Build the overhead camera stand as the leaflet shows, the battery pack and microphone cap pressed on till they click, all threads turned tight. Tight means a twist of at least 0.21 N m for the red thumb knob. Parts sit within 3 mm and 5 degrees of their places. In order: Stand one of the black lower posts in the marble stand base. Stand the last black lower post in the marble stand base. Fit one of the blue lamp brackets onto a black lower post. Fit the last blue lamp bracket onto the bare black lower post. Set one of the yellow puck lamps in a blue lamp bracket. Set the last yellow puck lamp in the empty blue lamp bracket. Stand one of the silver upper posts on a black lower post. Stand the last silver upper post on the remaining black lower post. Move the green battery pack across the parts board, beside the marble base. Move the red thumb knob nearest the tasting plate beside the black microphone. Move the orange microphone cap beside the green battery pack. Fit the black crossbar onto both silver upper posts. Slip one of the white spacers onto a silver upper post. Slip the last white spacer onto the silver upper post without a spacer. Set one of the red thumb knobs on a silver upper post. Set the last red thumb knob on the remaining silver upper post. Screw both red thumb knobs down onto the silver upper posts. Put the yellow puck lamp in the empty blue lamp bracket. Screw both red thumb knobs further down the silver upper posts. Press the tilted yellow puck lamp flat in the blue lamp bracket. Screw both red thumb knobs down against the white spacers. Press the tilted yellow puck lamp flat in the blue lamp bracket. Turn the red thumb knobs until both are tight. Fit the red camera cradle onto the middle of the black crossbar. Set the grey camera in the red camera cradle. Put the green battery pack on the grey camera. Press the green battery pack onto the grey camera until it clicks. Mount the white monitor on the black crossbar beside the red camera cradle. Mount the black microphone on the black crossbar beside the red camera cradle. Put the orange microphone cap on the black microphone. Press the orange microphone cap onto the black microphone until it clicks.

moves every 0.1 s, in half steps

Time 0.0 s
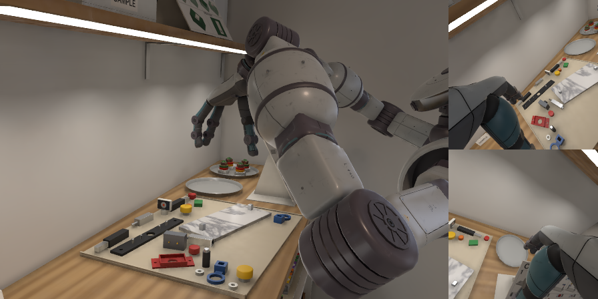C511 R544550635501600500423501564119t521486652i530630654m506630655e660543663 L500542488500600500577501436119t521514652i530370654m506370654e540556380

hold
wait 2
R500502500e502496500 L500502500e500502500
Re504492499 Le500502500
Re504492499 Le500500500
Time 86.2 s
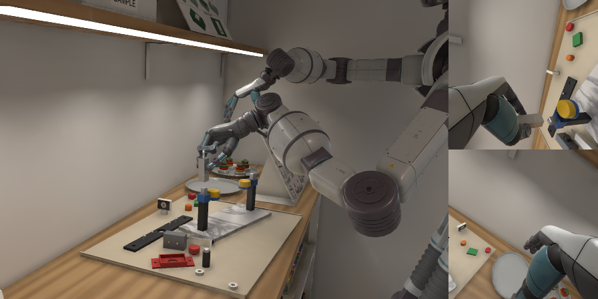C511 R521550653501600500405501532119t521486652i530630654m506630655e628499729 L486571555453568444580506441006t522460653i524424655m509445579e582571475

L504522501496500501500
hold
hold
hold
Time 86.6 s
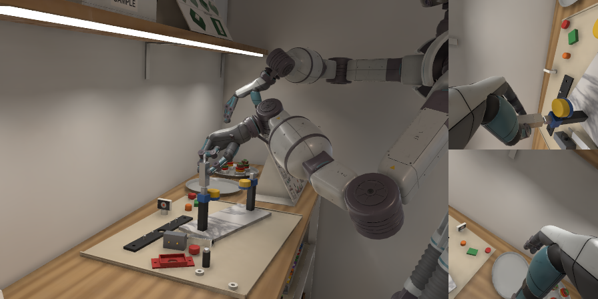C511 R521550653501600500405501532119t521486652i530630654m506630655e628499729 L487574555453567443580506440006t522460653i524424655m509445579e583572475

L502502500498500502500
L502506500496502501500
L502510500
L500510500
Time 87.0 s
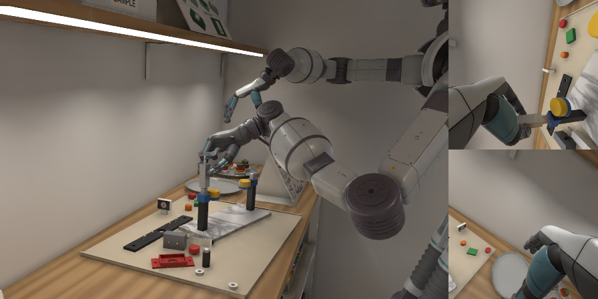C511 R521550653501600500405501532119t521486652i530630654m506630655e628499729 L487575555452565442580505440006t522460653i524424655m509445579e583572475

L500512500
L500512500
hold
hold
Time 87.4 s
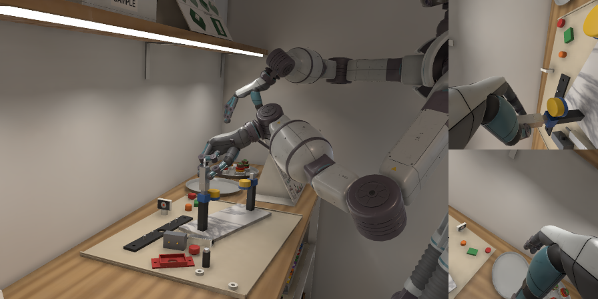C511 R521550653501600500405501532119t521486652i530630654m506630655e628499729 L487577555452565442580505440006t522460653i524424655m509445579e584573474

Lt504480494
hold
L502502500
L502508500
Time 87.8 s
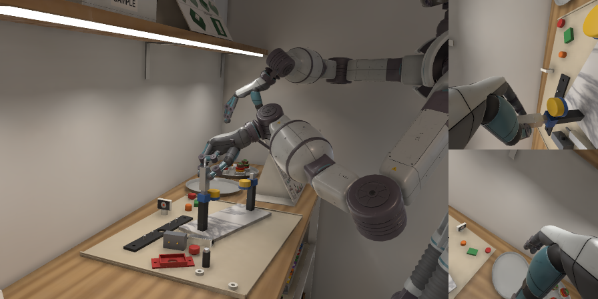C511 R521550653501600500405501532119t521486652i530630654m506630655e628499729 L487577555452565442580505440006t522461653i524424655m509445579e584573474

L500512500500500502500
L500514500
L500512500
L500508500
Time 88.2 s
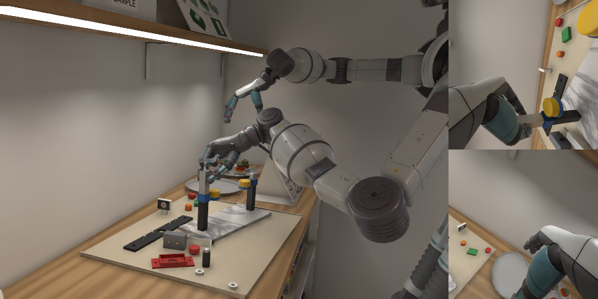C511 R521550653501600500405501532119t521486652i530630654m506630655e628499729 L487580555451565442580506440006t522461653i524424655m509445579e585574474

hold
hold
hold
Rm500499500
Ri497500500m500482500
